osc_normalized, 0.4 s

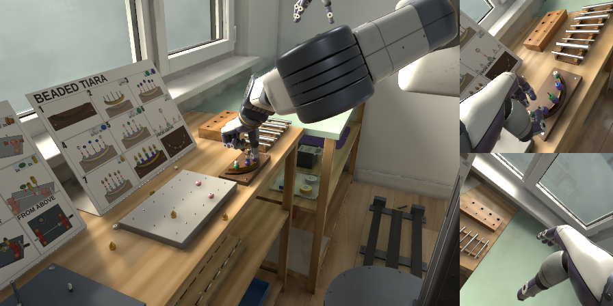R 431 -281 356, 0 0 -100, 100 0 0, 96, tips 15 -12 123, 21 106 124, 4 106 125, -13 107 122, -28 104 102. L 454 206 62, -5 -9 -99, -87 50 0, 10, tips 18 -29 106, 18 -65 108, 7 -44 74, -10 -40 66, -21 -39 59. Base. Camera 113 969 475, 41 -80 -44, -89 -45 -1

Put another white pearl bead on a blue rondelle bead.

[0.000, 0.000, 0.000, 0.000, 0.000, 0.000, -1.00, 0.000, 0.000, 0.000, 0.000, 0.000, 0.000, 0.000, 0.000, 0.000, 0.000, 0.000, 0.000, 0.000, 0.000, 0.000, 0.139, 0.043, 0.058, 0.011, 0.000, 0.314, 0.78, 0.000, 0.000, 0.000, 0.000, 0.000, 0.000, 0.000, 0.000, 0.000, 0.000, 0.000, 0.000, 0.000, 0.000, 0.000, 0.000, 0.000, 0.000]
